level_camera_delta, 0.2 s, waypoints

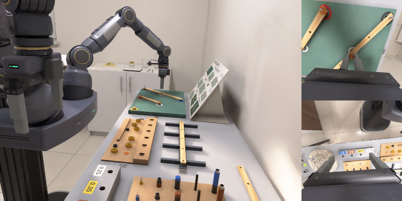R -216 174 414, 0 100 0, 13 0 99, 110. L 86 350 1360, -1 100 0, 12 0 99, 17. Base. Camera 430, 1 31 95, 100 -4 0

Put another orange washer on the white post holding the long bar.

R500500500 L502511506500500499483 B500500500
